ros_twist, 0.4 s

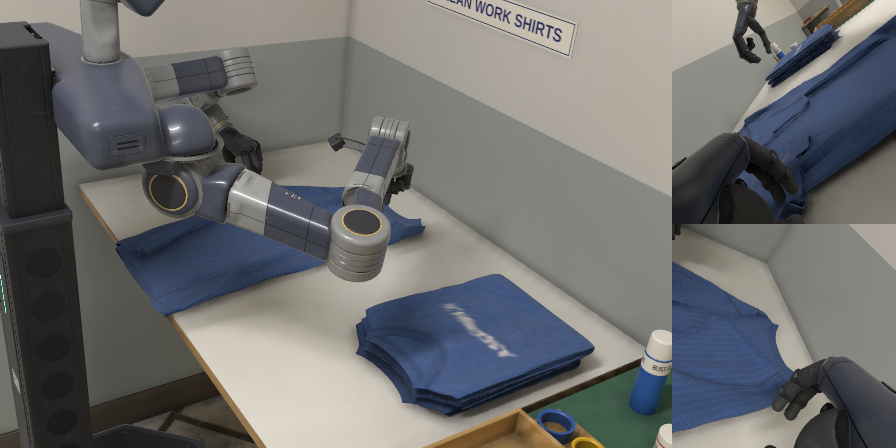R 549 -136 946, 5 5 -100, 70 71 6, 31, tips 15 24 124, 24 70 125, 6 70 125, -10 40 66, -22 40 59. L 460 289 828, 11 -34 -93, -30 89 -36, 17, tips 15 -30 124, 24 -63 125, 6 -63 125, -10 -41 66, -21 -39 60. Base. Camera -380 -1302 1692, 51 72 -47, 84 -54 7

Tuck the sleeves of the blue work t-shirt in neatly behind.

right_twist: {linear: {x: 0.000, y: 0.000, z: 0.000}, angular: {x: 0.00, y: 0.00, z: 0.00}}
right_gripper: {position: 0.031}
right_thumb: {thumb_x: 0.000, thumb_y: 0.000, thumb_z: 0.000}
right_index: {index_x: 0.000, index_y: 0.000, index_z: 0.000}
right_middle: {middle_x: 0.000, middle_y: 0.000, middle_z: 0.000}
right_ring: {ring_x: 0.000, ring_y: 0.000, ring_z: 0.000}
right_little: {little_x: 0.000, little_y: 0.000, little_z: 0.000}
left_twist: {linear: {x: 0.003, y: -0.013, z: 0.005}, angular: {x: 0.17, y: 0.07, z: 0.00}}
left_gripper: {position: 0.004}
left_thumb: {thumb_x: 0.000, thumb_y: -0.016, thumb_z: 0.000}
left_index: {index_x: 0.000, index_y: 0.015, index_z: 0.000}
left_middle: {middle_x: 0.000, middle_y: 0.015, middle_z: 0.000}
left_ring: {ring_x: 0.000, ring_y: 0.000, ring_z: 0.000}
left_little: {little_x: 0.000, little_y: 0.000, little_z: 0.000}
cmd_vel: {linear: {x: 0.000, y: 0.000}, angular: {z: 0.000}}
